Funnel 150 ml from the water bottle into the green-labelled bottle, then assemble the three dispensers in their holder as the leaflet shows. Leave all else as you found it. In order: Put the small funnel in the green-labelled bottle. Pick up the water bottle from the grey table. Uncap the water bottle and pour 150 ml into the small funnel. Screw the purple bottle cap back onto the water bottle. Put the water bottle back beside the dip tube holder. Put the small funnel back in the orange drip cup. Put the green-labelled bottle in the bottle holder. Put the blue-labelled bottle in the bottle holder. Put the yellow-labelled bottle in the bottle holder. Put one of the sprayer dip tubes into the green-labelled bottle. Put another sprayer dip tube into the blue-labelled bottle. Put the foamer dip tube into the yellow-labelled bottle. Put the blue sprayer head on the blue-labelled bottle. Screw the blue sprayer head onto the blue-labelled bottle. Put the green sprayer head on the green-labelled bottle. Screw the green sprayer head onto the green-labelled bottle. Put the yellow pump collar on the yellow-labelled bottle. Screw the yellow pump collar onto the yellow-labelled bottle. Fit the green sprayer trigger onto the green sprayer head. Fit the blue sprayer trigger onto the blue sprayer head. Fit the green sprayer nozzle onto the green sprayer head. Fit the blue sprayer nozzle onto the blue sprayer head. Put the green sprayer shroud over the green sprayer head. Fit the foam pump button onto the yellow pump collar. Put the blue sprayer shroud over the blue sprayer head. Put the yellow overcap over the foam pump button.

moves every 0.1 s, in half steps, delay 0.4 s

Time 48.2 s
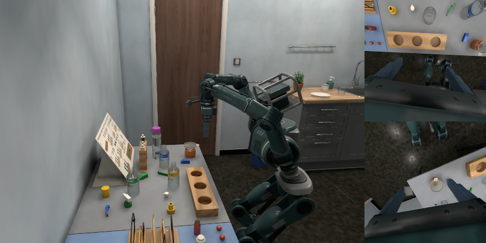C519 R539621632500600500493500400110e593580681 L527612536500600500507500600110e589585506

hold
R500496500 L500496500
R500490500e500490500 L500490500e500490500
R500478500e500476500 L500478500e500476500
R500468500e500464500 L500468500e501466498
R500458500e500460500 L500458500e500460500
R500450500e498458499 L500450500e499456504
R500448500e499458497 L500448500e499456504
R500454500e501458498 L500454500e499458502
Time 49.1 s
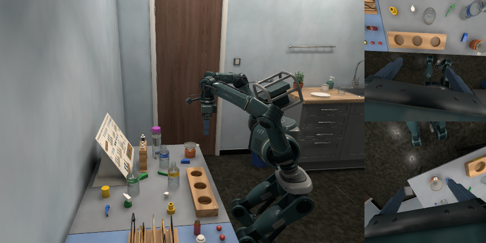C519 R539618632500600500493500400110e593578681 L527608536500600500507500600110e589583506

R500458500e500458500 L500460500e500458500
R500460500e500458500 L500460500e500458500
R500458500e500458500 L500456500e500458500
R500460500e500458500 L500458500e500458500
R500460500e500458500 L500460500e500458500
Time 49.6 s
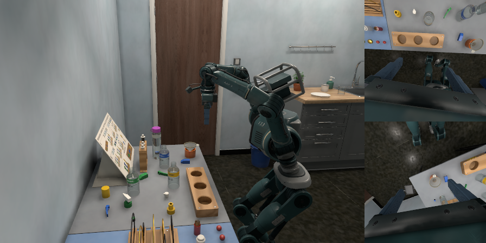C519 R539605632500600500493500400110e593567680 L527595536500600500507500600110e589572506

R500462500e499460502 L500462500e501460498
R500458500e500460500 L500460500e500460500
R500460500e500460500 L500460500e500460500
R500460500e500458500 L500460500e500460500
R500460500e500458500 L500460500e500458500
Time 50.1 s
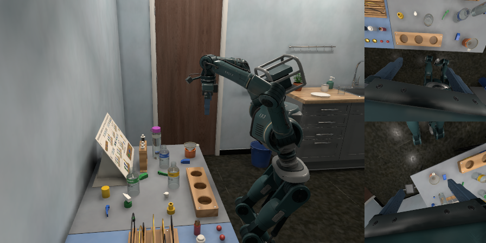C519 R539594632500600500493500400110e593555680 L527584536500600500507500600110e589560506

R500458500e500458500 L500458500e500458500
R500458500e500458500 L500458500e500458500
R500458500e500458500 L500458500e500458500
R500460500e500458500 L500460500e500458500
R500462500e499458502 L500460500e498460499
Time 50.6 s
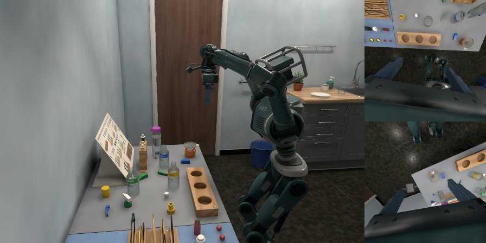C519 R539583632500600500493500400110e593544680 L527573536500600500507500600110e589549506

R500466500e501460503 L500466500e501460496
R500476500e499466504 L500476500e502466494
R500488500e501480503 L500488500e501482496
hold
hold
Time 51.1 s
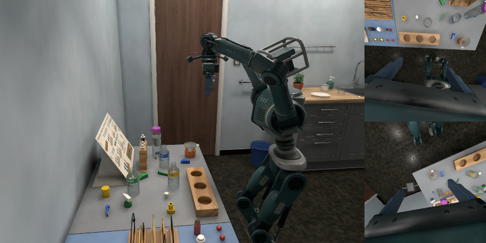C519 R539572632500600500493500400110e593533680 L527562536500600500507500600110e589538506

hold
hold
R500498500 B503502496
B511506483
B523512466
B534517450
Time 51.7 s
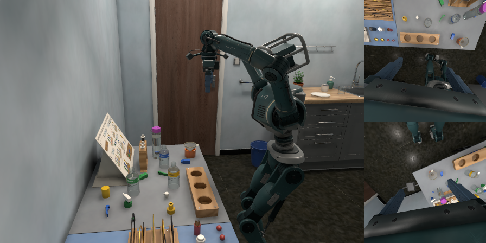C519 R539570632500600500493500400110e593529681 L527560536500600500507500600110e589534505

B542521439
B545522434
B545522434
B541520440
B533516450
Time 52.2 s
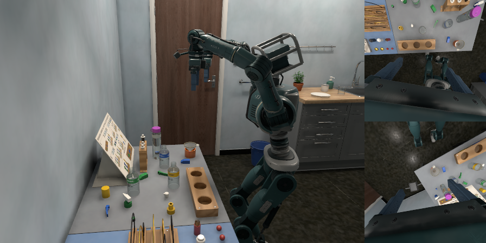C519 R532569638500600500482500402110e592529681 L510560544500600500518500598110e572534506

B522511466
B510505484
hold
hold
hold
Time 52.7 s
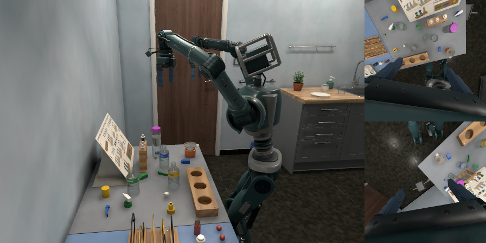C519 R519570652501600500461500408110e588529681 L478561566501600500539500592110e529534516

hold
hold
hold
hold
L498500499
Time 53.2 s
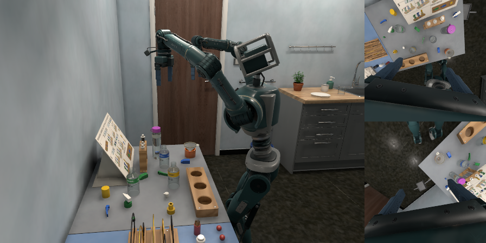C519 R520569653500600500460500409110e588529681 L477560567500600500540500592110e525534517

L491504489499498504500
L478508468499494509500
L463514444497492515500
L445522420494490523500
L433530398493488529500
L428536380491488532500
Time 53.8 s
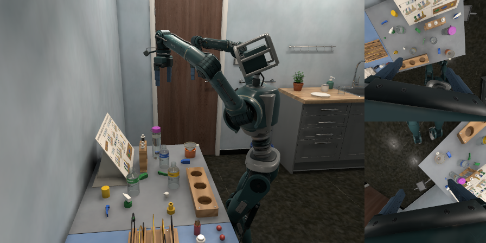C519 R520570653500600500459500409110e587529681 L475561566498600500539501592110e525534517

L425544366487490534500
L428552363483494537500
L432558368481498536500
L438564384481502536500
L444566403481508533500
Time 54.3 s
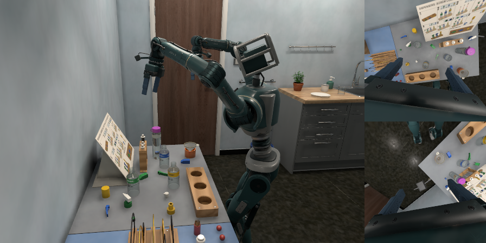C519 R520570653500600500459500409110e587529681 L459568540475597493528514595110e527540503

L451564426480514530500
L458560451481516528500
L466554475485518526500
L471544493487518523500
L479532503488516518500
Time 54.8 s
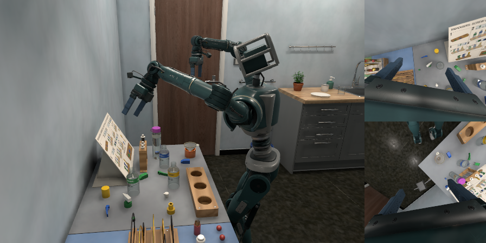C519 R520570653500600500459500409110e587529681 L442585510446582479521537590110e532557483

L486522507491512513500
L491512506497508508500
hold
L500502500500500500500
hold
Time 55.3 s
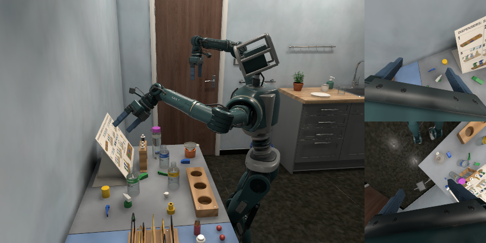C519 R520570653500600500459500409110e587529681 L434597505428566479525553581110e533576474

hold
hold
L501502498
L504506498504496501500e504502498
L509512497511490502500e502514497
L514516497516486501500e506530492
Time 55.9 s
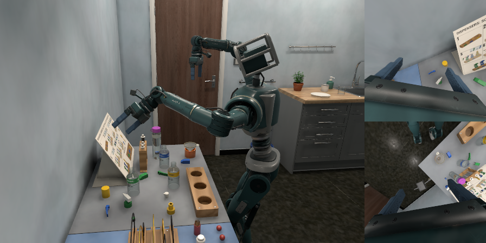C519 R520570653500600500459500409110e587529681 L433598506426564480526554580110e533579474

L516524501521484502500e502538494
L515526510525482502500e498544496
L514528522528480504500e493550500
Re501498498 L516526534530480505500e488554504
L514524548530482505500e483554508
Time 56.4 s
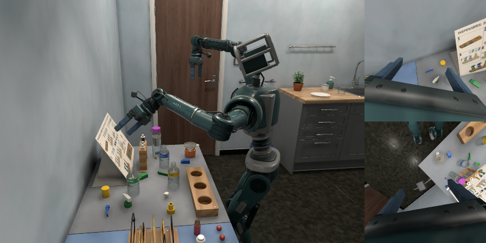C519 R520570653500600500459500409110e587529681 L436601505427566481519547586110e534583473

L511514560530486505500e476550515
L509510566528488504500e470544521
L508500568524490507500e467536524
L507494565522492507500e470530523
L507492555518496505500e473520523
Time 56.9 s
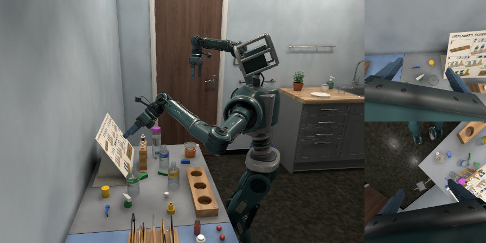C519 R520570653501600500459500409110e588528681 L440608514427567486502522597110e532596473

L506492542512498503500e479512517
L503494528508498503500e485506512
L503496514
L501498503
hold
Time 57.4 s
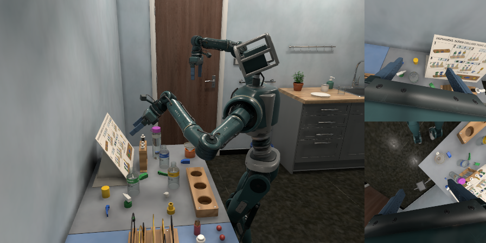C519 R520570653500600500459500409110e588528681 L442607531424565494494502600110e524605479

hold
L504504505500500500491
L521522530499502494500
L539544560498502489500
L553558583499502483500
L561566593499502480500
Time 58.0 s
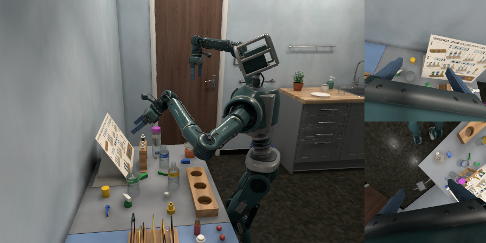C519 R520570653500600500459500409110e588529681 L442606533424564495493500600110e521606481

L567568595498504477500e456536562
L568566596499506473500e457512558
L571562595498506470500e455492557
L573562596498506470500e454482558
L576560596499506468500e456478559
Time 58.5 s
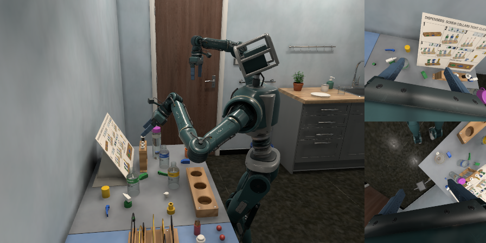C519 R520570653500600500459500409110e588529681 L453618549431572495495502600101e514614490

L578556595500506467500e457470565
L583550596502506465500e460468572
L586546595500508464500e462464578
L587542596500508464500e466458583
L587538596502508465500e474470586
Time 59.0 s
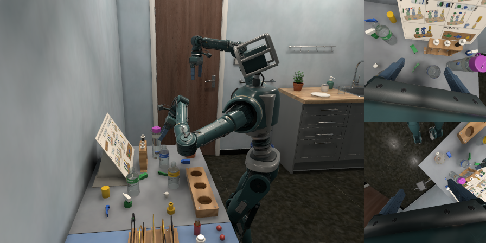C519 R520570653500600500459500409110e588528681 L472635575452587497501504600101e502613506

L586538598503508466500e485504591
L582542597505508467500e496528593
L570548590503506473500
L554552577502504482500
L533558551
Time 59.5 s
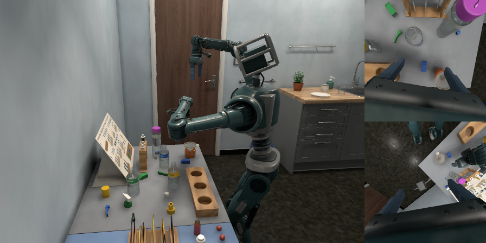C519 R520569653500600500459500409110e588528681 L494647600480598498509504600101e493604528

L517560525
L504540508
hold
hold
hold
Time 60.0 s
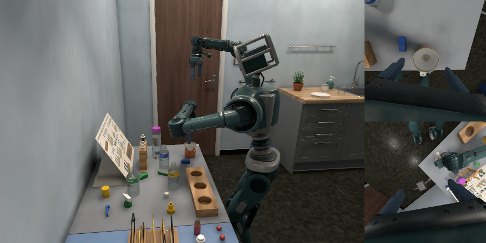C519 R520570653500600500459500409110e588528681 L511660621500600499514501599101e494613549

L499502494501500503500
L499508490499500504497
L500514493
L499518497500500500497
L500522500
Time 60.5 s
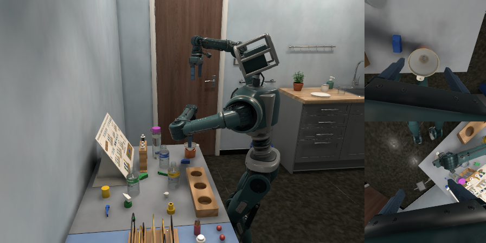C519 R520570653500600500459500409110e588528681 L511665622500600500514500599101e494615549

L500522500
L500514500
hold
hold
L500500500500500500497
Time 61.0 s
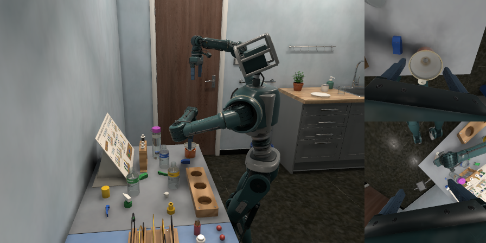C519 R520570653500600500459500409110e588528681 L511669621498600500513500599095e495617548

hold
L500500500500500500497
hold
L500500500500500500497
hold
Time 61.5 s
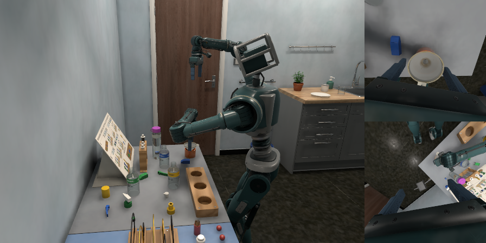C519 R520570653500600500459500409110e588528681 L511670621498600500514500599092e495618548

L500500500500500500497
hold
L500500500500500500497
hold
L500500500500500500497
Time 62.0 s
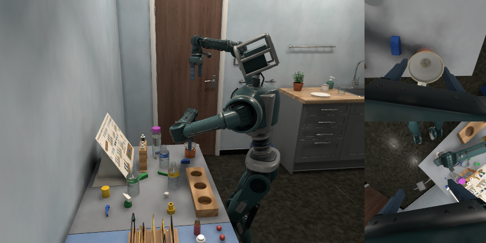C519 R520570653500600500459500409110e588528681 L511671621498600500514500599086e495618548

hold
L500500500500500500497
hold
L500498500500500500497
L500490500
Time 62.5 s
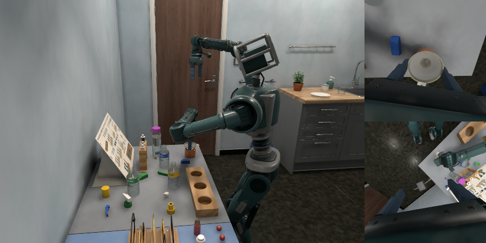C519 R520570653500600500459500409110e588528681 L511671621498600500514500599078e495618548

L500480500500500500497
L500466500
L499454502500500500497
L499452502e492472504
L500458500
L500476500
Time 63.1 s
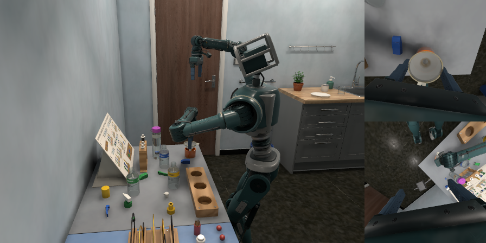C519 R520570653500600500459500409110e588528681 L511668621498600500514500599076e495617548

L500492500
hold
hold
L478490464
L454480424
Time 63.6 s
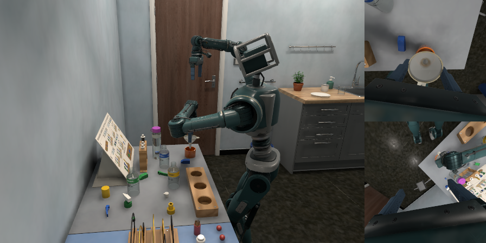C519 R520570653500600500459500409110e588528681 L511658621498600500514500599075e493612549

L442474396500498500500
L440472388
L439468385
L439466385e528466386
L438464387
L437462389
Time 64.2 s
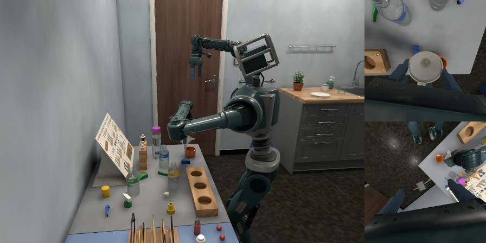C519 R520570653500600500459500409110e588528681 L502654605498600500513500599075e493610534

L436456390
L434456394
L425456400
L417458404500498500500
L409468409
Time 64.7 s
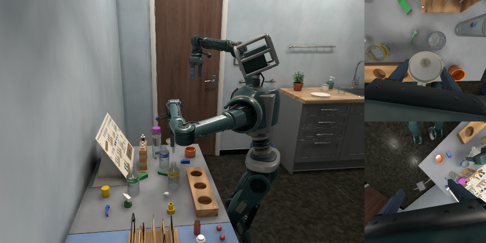C519 R520570653500600500459500409110e588529681 L485644575498600500513500599075e501602504

L403476411e504486493
L398484411e495484504
L401490410
L409494413
L417496419496500502500
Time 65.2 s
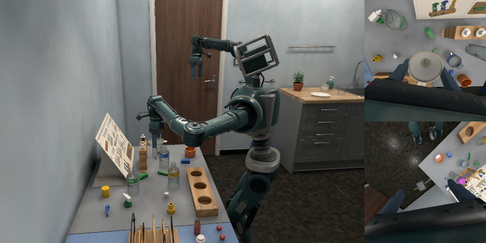C519 R520570653500600500459500409110e588529681 L464633549499600501512499599075e510597491

L430496432
L446496447
L469496470
hold
hold
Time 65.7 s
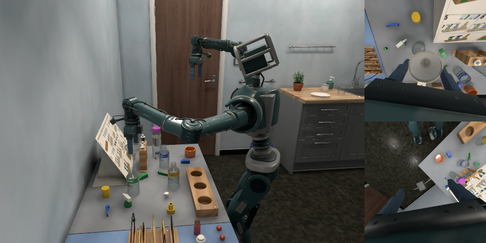C519 R520570653500600500459500409110e588528681 L440631526499600501512499599075e507595494

hold
hold
hold
L502502501
L506504502
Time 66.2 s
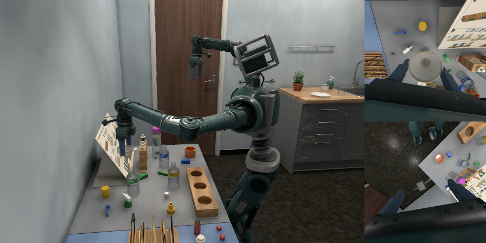C519 R520570653500600500459500409110e588528681 L435630520499600500512500599075e505594497

L509504501
L510504499
L510504499
L510504499501500498500
L509504501
L509506501
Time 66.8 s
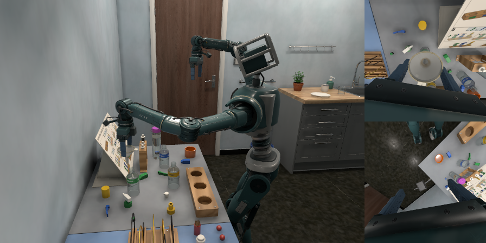C519 R520570653500600500459500409110e588529681 L436631521499600500512500599075e505594496

L510506499
L510504499
L509504501
L509504501
L507506500
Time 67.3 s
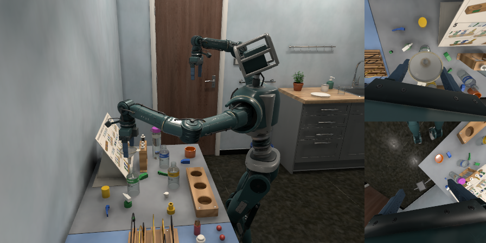C519 R520570653500600500459500409110e588529681 L438632521499600500512500599075e507595494

L504510501
L502512501
L500512500
L500512500
L500512500
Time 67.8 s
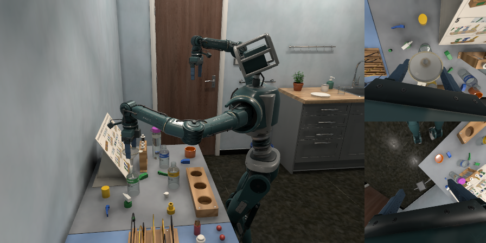C519 R520570653500600500459500409110e588529681 L441633521499600500512500599075e509595492

L500510500
L500510500
L500512500
L500512500
L500512500
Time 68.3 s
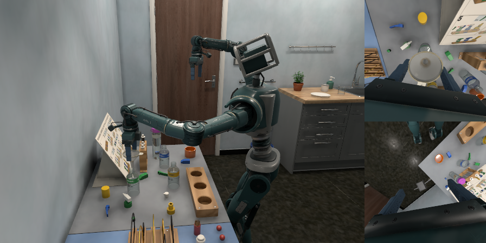C519 R520570653500600500459500409110e588529681 L441637521499600501512500599075e509596492

L500512500
L500512500
L500512500
L501512498
L501510498
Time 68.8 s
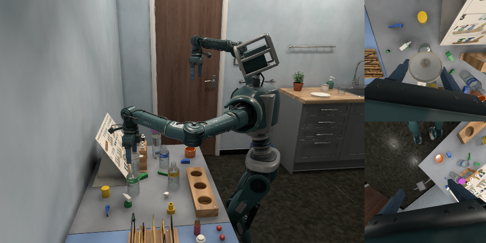C519 R520570653500600500459500409110e588528681 L441640521499600500512500599075e509597491

L500510500
L499512502
L500512500
L500512500
L500512500
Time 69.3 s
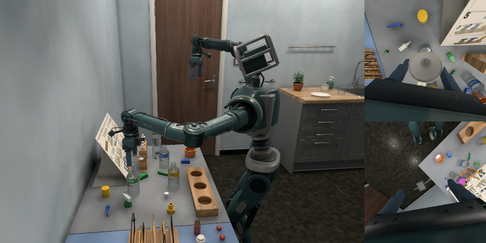C519 R520570653500600500459500409110e588529681 L441643521499600500512500599075e510598491

L500512500
L500510500
L500500500
hold
hold
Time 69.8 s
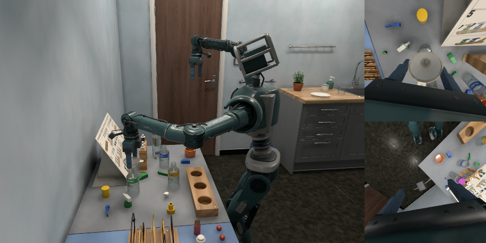C519 R520570653500600500459500409110e588528681 L441646521499600501512500599075e510599491

hold
hold
hold
L500500500500500500522
hold
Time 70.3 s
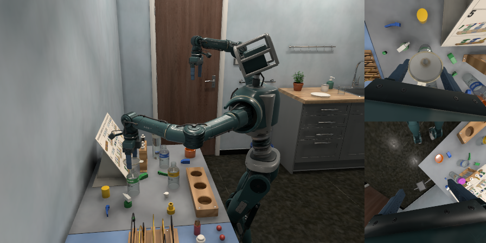C519 R520570653500600500459500409110e588529681 L441646521499600500512500599075e510599491

hold
hold
hold
hold
L500488500
